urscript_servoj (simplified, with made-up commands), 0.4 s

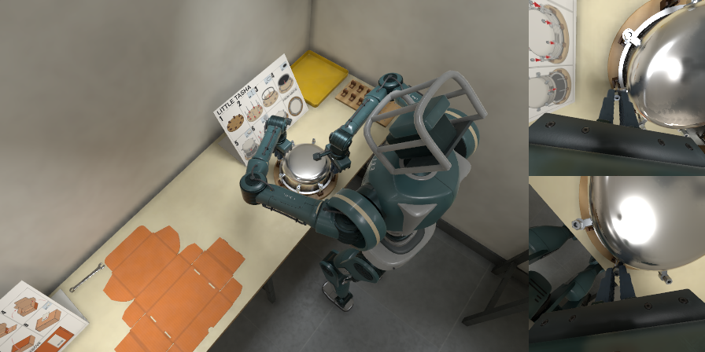R joints 74 20 -95 119 72 -89 24, 302 -19 103, 0 0 -100, 97 -24 0, 10. L joints 82 25 -96 83 84 -80 -26, 505 104 103, 0 1 -100, -100 -9 0, 10. Torso joints 474. Base. Camera -118 605 1381, 40 -27 -88, -65 -76 -6
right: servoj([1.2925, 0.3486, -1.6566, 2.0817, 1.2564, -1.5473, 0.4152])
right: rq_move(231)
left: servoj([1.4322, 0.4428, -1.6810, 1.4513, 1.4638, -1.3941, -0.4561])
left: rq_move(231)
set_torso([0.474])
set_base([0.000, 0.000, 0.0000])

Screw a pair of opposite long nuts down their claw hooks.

right: servoj([1.1986, 0.3553, -1.5710, 2.0774, 1.2069, -1.6262, 1.3088])
right: rq_move(254)
left: servoj([1.4524, 0.4369, -1.7112, 1.4462, 1.4866, -1.3791, -1.3926])
left: rq_move(254)
set_base([0.000, 0.000, 0.0003])
